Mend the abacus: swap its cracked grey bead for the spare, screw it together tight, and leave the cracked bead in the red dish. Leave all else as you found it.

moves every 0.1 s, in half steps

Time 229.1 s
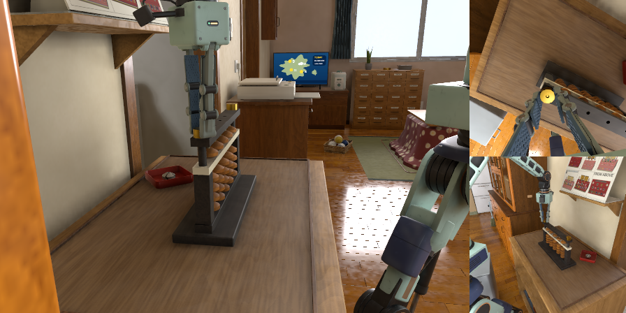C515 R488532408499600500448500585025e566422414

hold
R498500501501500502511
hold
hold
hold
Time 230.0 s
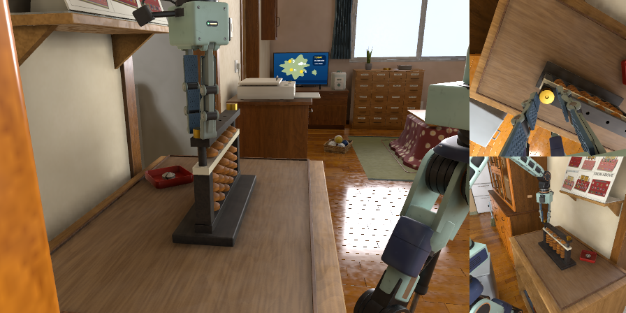C515 R487532408499600500448499585037e566422414

R502498499
R500486500
R500474500
R500466500
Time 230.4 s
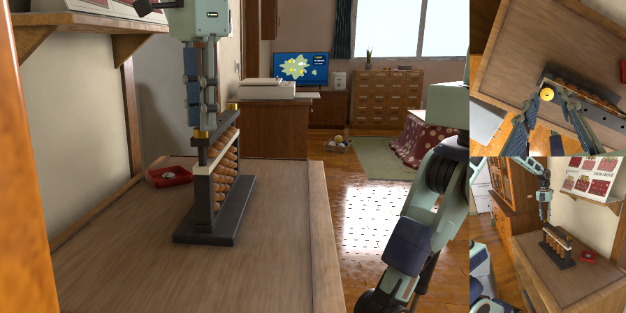C515 R487528408498600500448499585037e568421414

R504466500500500500523
R522466502
R540468504
R562470506
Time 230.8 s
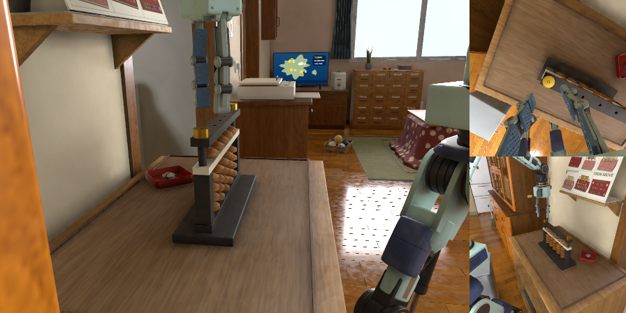C515 R494520409498600500448499585059e573415415

R579472508
R589472510
R587474511
R582478511
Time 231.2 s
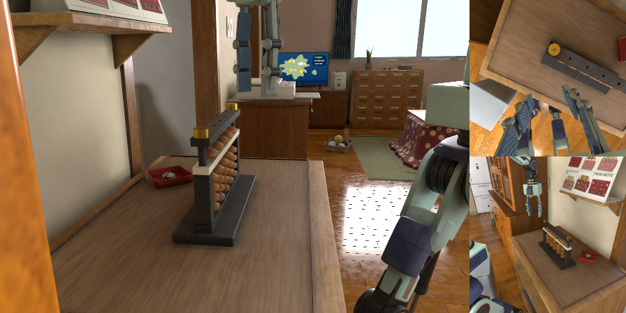C515 R512515411498600500448499585060e589405419

R575480510
R560484507
R540490504
R517496502
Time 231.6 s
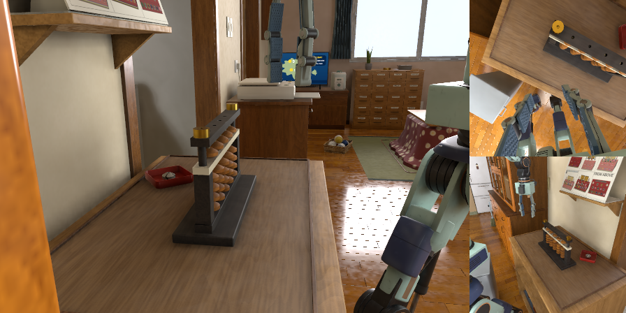C515 R524512412498600500448499585060e601399423

hold
hold
hold
hold
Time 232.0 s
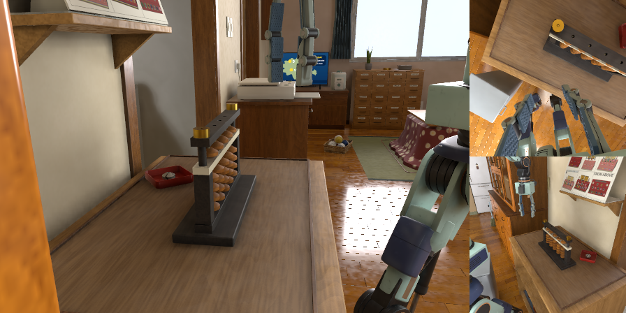C515 R524512412498600500448499585060e601399423

hold
hold
hold
hold
